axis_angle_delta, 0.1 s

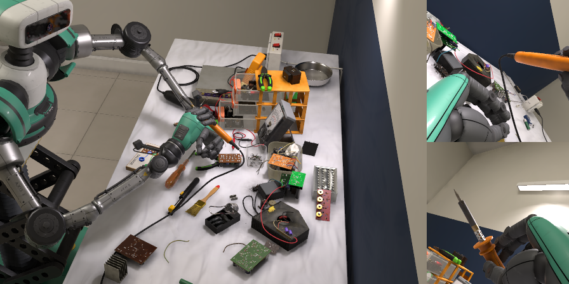R 589 71 211, 48 81 -34, 16 30 94, 11, tips 22 40 122, 21 69 127, 4 63 127, -13 53 121, -27 57 109. L 587 69 98, -21 -98 -1, -98 21 -3, 0, tips 15 -38 125, 24 -53 126, 6 -52 125, -10 -40 66, -22 -39 60. Base. Camera 787 -1329 1181, -10 80 -59, 99 15 4

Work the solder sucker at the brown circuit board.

right position: -1.7 -1.4 1.4; rotation: -0.06 -0.90 0.42 0.1; gripper: 0.0; thumb: -0.1 1.9 -0.9; index: -0.1 -1.7 -0.5; middle: 0.0 -0.4 -0.2; ring: 0.0 0.0 0.0
left position: -0.3 0.5 1.2; gripper: 1.8; thumb: 0.0 1.1 0.0; index: 0.0 -1.2 0.0; middle: 0.0 -1.3 0.0; ring: 0.0 0.0 0.0; little: 0.0 0.0 0.0
